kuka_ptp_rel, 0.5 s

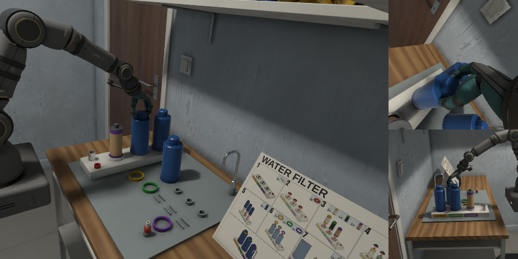R joints -9 18 -1 101 5 25 -8, 555 92 222, -1 -1 -100, 98 21 -1, 53, tips 12 6 104, 20 71 105, 6 72 105. Torso joints 572. Base. Camera 66 -805 608, 61 69 -39, 78 -62 12

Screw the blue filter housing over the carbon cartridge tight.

PTP_REL {A1 18.09, A2 19.34, A3 18.61, A4 -25.61, A5 7.40, A6 35.51, A7 -57.70}
GRIP(52.9)
